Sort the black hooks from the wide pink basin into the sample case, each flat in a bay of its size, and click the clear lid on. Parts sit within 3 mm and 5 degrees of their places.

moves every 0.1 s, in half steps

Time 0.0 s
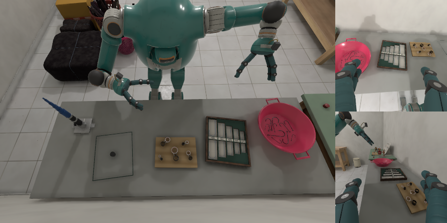C565 R471644341595514472473489404126t500425646i512574647m488574647e393687407 L590629353491573432400494507126t500575645i512426647m488426647e630620449

hold
R487500497500504500500
R468500493500510500500
R449500494500516500500
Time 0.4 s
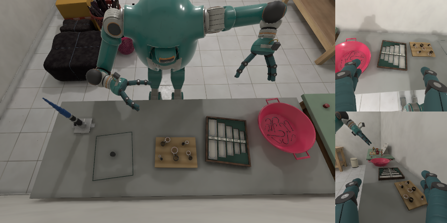C565 R466644340593514467468489406126t500425646i512574647m488574647e392687409 L590629353491573432400494507126t500575645i512426647m488426647e630620449

R435500493500520500500
R423500496500524500500
R415500498500526500500e485498557
R412500503500528500500e490500560
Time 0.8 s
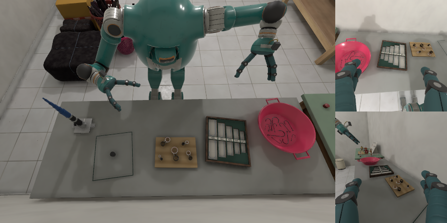C565 R449644338586514450452489413126t500425646i512574647m488574647e387686420 L590629353491573432400494507126t500575645i512426647m488426647e630620450

R411500507500528500500
R413500513500528500500
R416500518500528500500
R423500521500526500500
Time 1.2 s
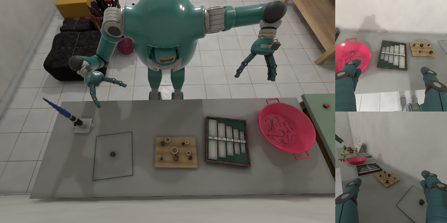C565 R429644341573514433434489426126t500425646i512574647m488574647e385685434 L590629353491573432400494507126t500575645i512426647m488426647e630620449

R431500521500524500500
R441500520500522500500e516502548
R453500519500518500500
R472500513500510500500
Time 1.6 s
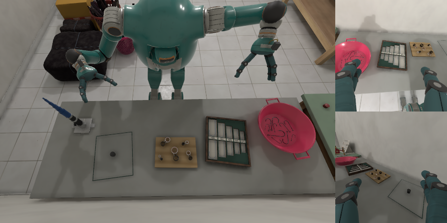C565 R417644345562514423424489436126t500425646i512574647m488574647e388685445 L590629353491573432400494507126t500575645i512426647m488426647e630620450

R489500505
hold
hold
hold
B501502501
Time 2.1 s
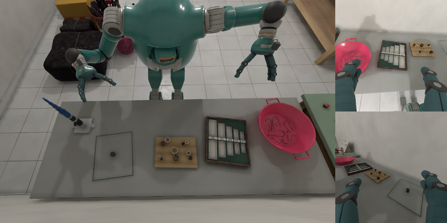C565 R416644346562514423424489436126t500425646i512574647m488574647e388685446 L590629353491573432400494507126t500575645i512426647m488426647e630620450

B502506503
B504512505
B506519508
B508524511
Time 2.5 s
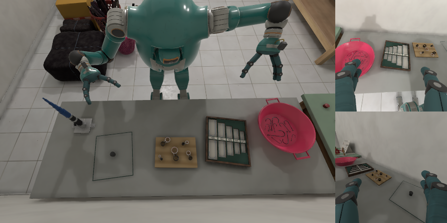C565 R424644342564514424425489435126t500425646i512574647m488574647e393685443 L598628353492573432400494505126t500575645i512426647m488426647e634620450

B509528513
B510531514
B511534515
B511535516
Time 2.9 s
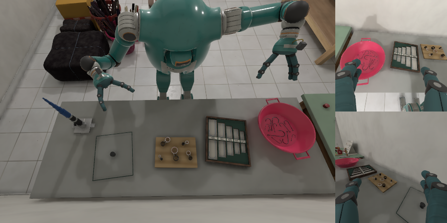C565 R443644334567514427428489432126t500425646i512574647m488574647e406685434 L616629352495573432400494500126t500575645i512426647m488426647e647620451

B511535516
B511533515
B510531514
B509528512
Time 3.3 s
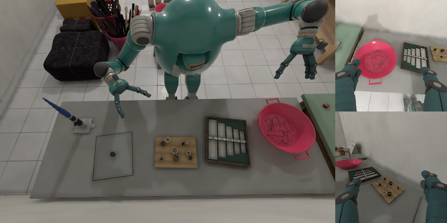C565 R462644327570514430431489428126t500425646i512574647m488574647e421685425 L634629353498573432400494496126t500575645i512426647m488426647e661620453

B508523511
B506518509
B504513506
B502507503
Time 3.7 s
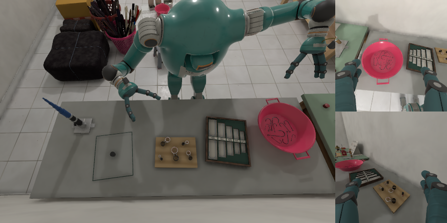C565 R472644323572514432433489427126t500425646i512574647m488574647e430685420 L644629354500573432400494494126t500575645i512426647m488426647e669620455

hold
hold
hold
hold
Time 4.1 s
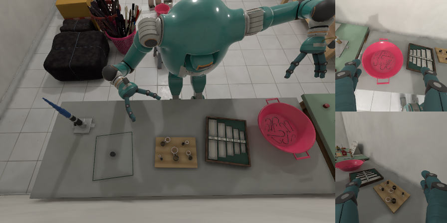C565 R472644324572514432433489427126t500425646i512574647m488574647e431685420 L643629354500573432400494493126t500575645i512426647m488426647e670620455

hold
hold
hold
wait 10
Re466472522
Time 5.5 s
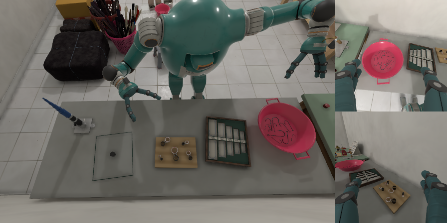C565 R472644323572514432433489427126t500425646i512574647m488574647e431685420 L644629354500573432400494493126t500575645i512426647m488426647e670620455

Re436442542
Re428426544
R500498500e433420537
Re437416529
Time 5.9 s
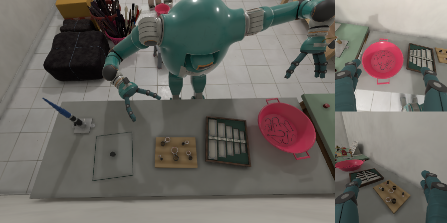C565 R472644324572514432433489427126t500425646i512574647m488574647e416670428 L644629354500573432400494494126t500575645i512426647m488426647e670620455

Re444414524
Re450414516
R502500500e457418510
Re464422505
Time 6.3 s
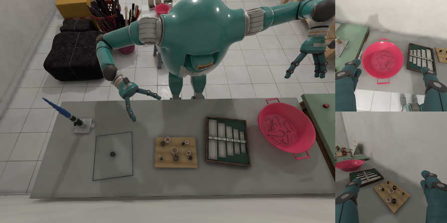C565 R472644324572514432433489427126t500425646i512574647m488574647e405651432 L644629354500573432400494493126t500575645i512426647m488426647e670620455

Re471428501
Re477438499
R494500501e486454501 L500502498500502502500t500493500i500507500m500507500
R480496503500506500500e497474515 L502506489502508508500t500488500i500512500m500512500
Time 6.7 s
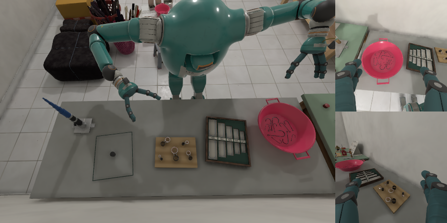C565 R471644324571515431432489427126t500425646i512574647m488574647e400637432 L644629353498573432400492495124t500571646i512430647m488430647e670620455

R468492504498512500500e505486530 L501512479504516516500t500489500i500512500m500512500
R458492506498516500500 L500518465504528526500t500491500i500511500m500511500
R452492507500518500500 L499524451504536532500t500493500i500511500m500511500
R447492511500520500500 L497528437499544537500t500494500i500511500m500511500
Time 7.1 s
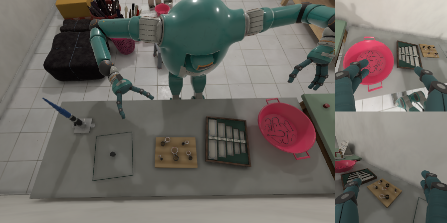C565 R461642325562514423424488437126t500425646i512574647m488574647e402634440 L643634345468571438405472517097t500559646i512445647m488445647e672622450

R444490514500522500500 L493532428494548536500t500494500i500511500m500511500
R444490515500522498500 L487536421491546529500t500494499i500511497m500511497
R446490517500520498500 L483538422487542522500t500493499i500511493m500511493e516482414
R453492517500518500500 L482538432487536513500t500492499i500512487m500512487
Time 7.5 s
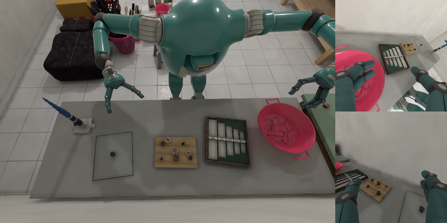C565 R450640328550514415415489448126t500425646i512574647m488574647e407632451 L639640330437559449422457546078t500552645i512458644m488458644e676620433

R461492518500516500500 L481536447488528503500t500491498i500512487m500512487
R465492517500514500500 L481534455491524498500t500491495i500511491m500511491
R465494517500514500500 L481536457491524498500t500491491i500511495m500511495
R465494517500516500500 L480538460492524492500t500489487i500510498m500510498
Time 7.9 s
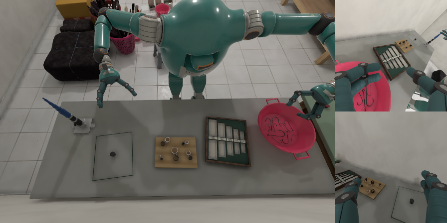C565 R440638332539514409409489460126t500425646i512574647m488574647e411630459 L634649318426554460436461566049t500539639i512474631m488474631e677616418

R463492519500516500500 L479542464492524485500t500489489i500513499m500513499
R462492521500516500500 L479542466492524483500t500491493i500512500m500512500e494552442
R459492526500518500500 L478544466491528480500t500493497i500511500m500511500e490570434
R449490537500524500500 L478554466491534469500t500494500i500505500m500505500e485552428
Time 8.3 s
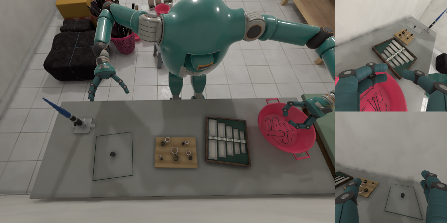C565 R431637337526515404404489473126t500425646i512574647m488574647e417627466 L630659311428563472446475581024t500528629i512487631m488487631e675624404

R443488545498526500500e552478553 L481556472491536463500t500495500i500504500m500504500
R461486536498516500500e534458537 L490532482493526473500t500489500
R480492519498510499500e513444520 L498518492496514484500t500495500i500501500m500501500
R484498510500508500500e506454507 L503510497498508490500t500495498i500504498m500504498
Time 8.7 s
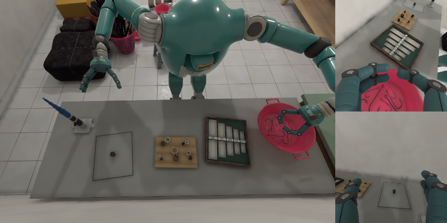C565 R423634344513514402402489485126t500425646i512574647m488574647e424618475 L628666307436574481458487590014t500520630i512489631m488489631e672628393

R484502510502508500500e510478508 L503512497500506492500t500496500i500500499m500500499
R484498512500506500500e513492509 L501506498498506490500t500494500i500499500m500499500
R486496512498506500500 L501506498498506490500
R486498512500506500500 L501510498500506492500t500498499i500501500m500501500
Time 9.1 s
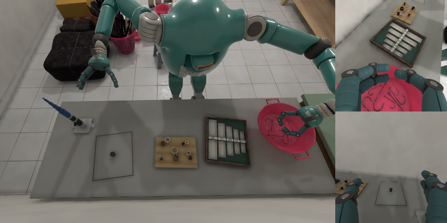C565 R420634346509514401401489490126t500425646i512574647m488574647e427615477 L629668307440578483462491592008t500514629i512489630m488489630e672628391

R488498511500506500500 L501510496498508492500t500495497i500505498m500505498
R488496511500506500500 L501508498498508490500t500499500i500501500m500501500
R486498512500506500500 L501510498500506490500t500496499i500502499m500502499
R488498511500504500500 L505512497499510486500t500500502i500497501m500497501
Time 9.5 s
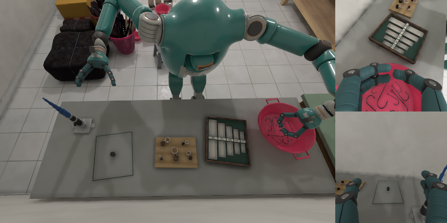C565 R417633349505514401401489494126t500425646i512574647m488574647e430614479 L629670306444582485466494594003t500512628i512492629m488492629e671629389

R495500505500502500500 L519522495497524472500
R499500502 L526526496497530464500
R500500500 L516516496498518476500i500499501m500499501
hold
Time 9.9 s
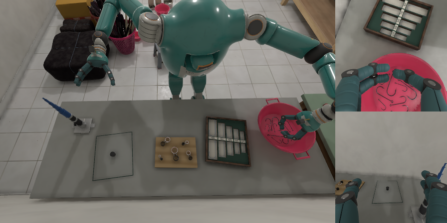C565 R416633349504514401401489495126t500425646i512574647m488574647e431614479 L633674306460591492481501598005t500512629i512489630m488489630e669628384

hold
hold
L504502499499506494500
L510506498499512486500
L521508495498518476500
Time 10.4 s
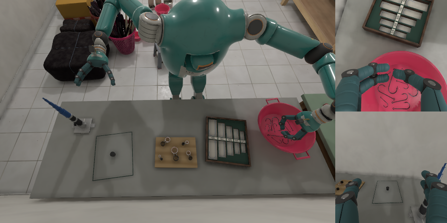C565 R416633349504514401401489495126t500425646i512574647m488574647e431614479 L635675306465593493485502599006t500512629i512489631m488489631e669628383

L536510495498524466500
L551506500501528461500
L558502503501526461500
L552498504501520469500
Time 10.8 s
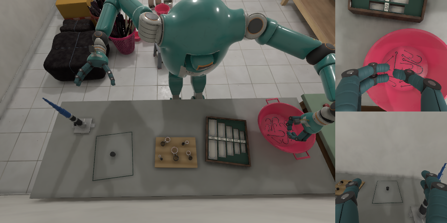C565 R416633349504514401401489495126t500425646i512574647m488574647e430614479 L645676305490599497505504600006t500512629i512489631m488489631e668625380

L538498505501512479500
L521498503
L506500501501502498500
L500500500
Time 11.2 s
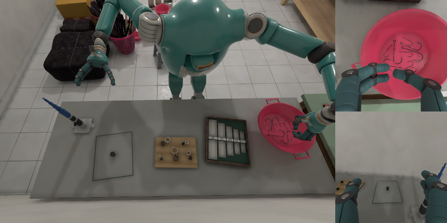C565 R416633349504514401401489495126t500425646i512574647m488574647e430614479 L651676306499600498512502599006t500512629i512489631m488489631e668624380

hold
R500502500 L500502500
R500514500e504522499 L500516502e500522500
R500530498502500500500e510544498 L500536502e501552498
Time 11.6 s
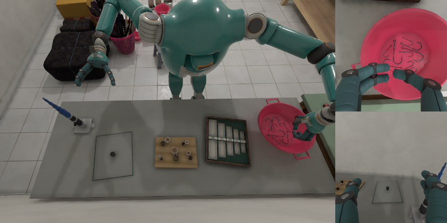C565 R416635349504514401401489495126t500425646i512574647m488574647e431616479 L651678306499600498512502599006t500512629i512489631m488489631e668626380

R500542498e516552496 L499548502502500500500e501570496
R500544500e516550496 L500544500e501572494
R499538502e516544498 L501534498e501562496
R499528502498500500500e514536499 L500522498498500500500e501552498
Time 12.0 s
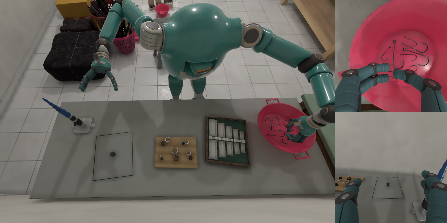C565 R416644349504515401401489494126t500425646i512574647m488574647e434627478 L651688306499600499512501599006t500512629i512489631m488489631e668641379

Re508522500 L500506498e500534498
Le498512499
L500498498
L500502500500500500500
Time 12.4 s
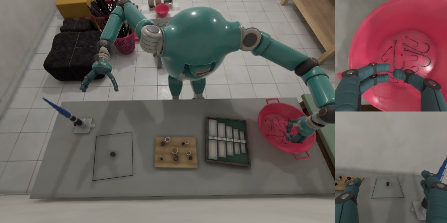C565 R416645349504514401401489495126t500425646i512574647m488574647e435630478 L651688306499600498512502599006t500512629i512489631m488489631e668645378

hold
L500502500
L497516503
L495532505
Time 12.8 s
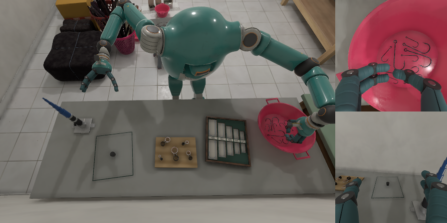C565 R416646349504514401401489495126t500425646i512574647m488574647e435630478 L651689306499600498512502599006t500512629i512489631m488489631e668645379

L494546508500498498500
L490554509
L492556508
L495550505
